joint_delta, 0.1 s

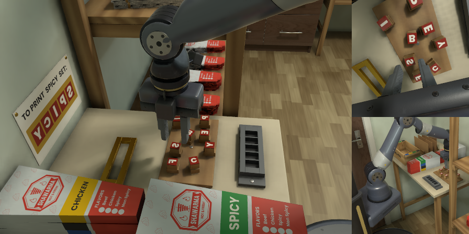R joints 31 43 73 0 64 91, 504 -262 65, 0 0 -100, -85 53 0, 32. Torso joints 423. Base. Camera 596 189 500, -16 -75 -64, -96 26 -6

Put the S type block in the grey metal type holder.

R501517507500477499500 B500500500
